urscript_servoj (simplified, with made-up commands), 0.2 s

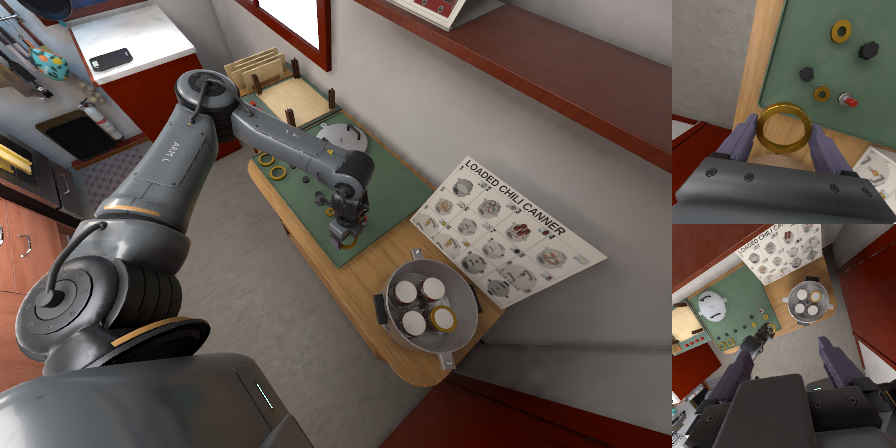R joints 153 2 -138 52 74 111 -53, 450 -13 747, 16 11 -98, -31 -94 -16, 94. L joints 93 47 -110 114 -73 -5 69, 419 231 152, 0 0 -100, 100 4 0, 71. Torso joints 768. Base. Head 47 63. Camera 203 46 791, 31 33 -89, 73 -68 0
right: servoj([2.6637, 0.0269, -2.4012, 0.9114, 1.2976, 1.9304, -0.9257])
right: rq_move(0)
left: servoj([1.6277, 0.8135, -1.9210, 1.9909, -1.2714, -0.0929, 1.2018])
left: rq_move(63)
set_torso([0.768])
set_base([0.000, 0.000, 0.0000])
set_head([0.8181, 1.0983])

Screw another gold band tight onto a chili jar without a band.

right: servoj([2.6635, 0.0271, -2.4002, 0.9102, 1.2950, 1.9307, -0.9276])
left: servoj([1.6950, 0.6545, -1.9539, 2.0067, -1.2464, -0.0359, 1.5722])
left: rq_move(89)
